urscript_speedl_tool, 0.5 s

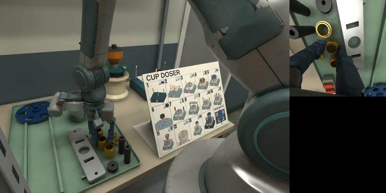R -134 444 430, 0 100 0, -100 0 -9, 35. Base. Camera 483, 4 50 86, 100 -8 0

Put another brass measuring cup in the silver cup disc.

speedl(in_tool([-0.001, 0.001, -0.054, 0.00, 0.00, 0.00]), a=5)
rq_move(184)
set_base([0.000, 0.000, 0.000])
